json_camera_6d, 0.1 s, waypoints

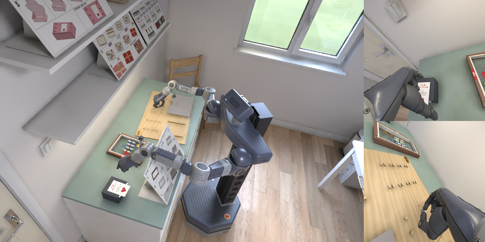R -198 -114 2024, -13 71 69, -90 21 -39, 1, tips 18 34 106, 19 55 108, 7 44 64, -10 42 58, -22 41 52. L -323 270 1419, -13 60 79, 98 -5 20, 64, tips 15 7 125, 15 -101 125, 6 -44 74, -9 -40 66, -21 -40 60. Base. Camera 1422, 9 -70 -70
{"right": {"position": [-0.198, -0.114, 2.024], "rotation": [0.421, 0.674, -0.607, -0.897, 0.211, -0.389], "gripper": 0.001, "thumb": [0.018, 0.034, 0.106], "index": [0.019, 0.055, 0.108], "middle": [0.007, 0.044, 0.064], "ring": [-0.010, 0.042, 0.058], "little": [-0.022, 0.041, 0.052]}, "left": {"position": [-0.323, 0.270, 1.419], "rotation": [-0.157, -0.799, 0.580, 0.979, -0.047, 0.201], "gripper": 0.064, "thumb": [0.015, 0.007, 0.125], "index": [0.015, -0.101, 0.125], "middle": [0.006, -0.044, 0.074], "ring": [-0.009, -0.040, 0.066], "little": [-0.021, -0.040, 0.060]}, "base": [0.000, 0.000, 0.000]}

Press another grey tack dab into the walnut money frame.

{"right": {"position": [-0.196, -0.097, 2.008], "rotation": [0.505, 0.642, -0.577, -0.854, 0.272, -0.444], "gripper": 0.000, "thumb": [0.018, 0.038, 0.105], "index": [0.019, 0.052, 0.106], "middle": [0.007, 0.044, 0.065], "ring": [-0.011, 0.042, 0.058], "little": [-0.021, 0.040, 0.053]}, "left": {"position": [-0.322, 0.270, 1.418], "rotation": [-0.159, -0.801, 0.577, 0.979, -0.052, 0.197], "gripper": 0.064, "thumb": [0.016, 0.007, 0.124], "index": [0.015, -0.100, 0.125], "middle": [0.006, -0.044, 0.075], "ring": [-0.009, -0.040, 0.067], "little": [-0.021, -0.040, 0.060]}, "base": [0.000, 0.001, 0.000]}
